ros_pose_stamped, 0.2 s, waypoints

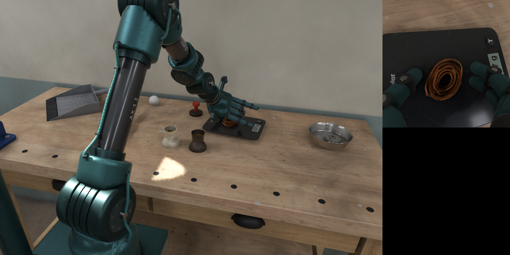R 642 -208 45, 58 -38 -72, -31 -92 24, 66, tips 0 -44 143, 35 103 129, 12 40 141, -12 40 141, -35 98 133. Camera -395 -315 562, 85 22 -48, 25 -97 0
pose: {position: {x: 0.6420, y: -0.2082, z: 0.0452}, orientation: {x: 0.922, y: -0.106, z: 0.332, w: 0.167}}
gripper: {position: 0.0656}
thumb: {thumb_x: 0.0000, thumb_y: -0.0438, thumb_z: 0.1426}
index: {index_x: 0.0345, index_y: 0.1027, index_z: 0.1290}
middle: {middle_x: 0.0115, middle_y: 0.0399, middle_z: 0.1412}
ring: {ring_x: -0.0115, ring_y: 0.0402, ring_z: 0.1409}
little: {little_x: -0.0345, little_y: 0.0981, little_z: 0.1331}

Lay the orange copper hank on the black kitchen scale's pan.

pose: {position: {x: 0.6417, y: -0.2059, z: 0.0418}, orientation: {x: 0.923, y: -0.104, z: 0.329, w: 0.170}}
gripper: {position: 0.0757}
thumb: {thumb_x: 0.0000, thumb_y: -0.0541, thumb_z: 0.1433}
index: {index_x: 0.0345, index_y: 0.1030, index_z: 0.1294}
middle: {middle_x: 0.0115, middle_y: 0.0400, middle_z: 0.1413}
ring: {ring_x: -0.0115, ring_y: 0.0401, ring_z: 0.1410}
little: {little_x: -0.0345, little_y: 0.1024, little_z: 0.1290}
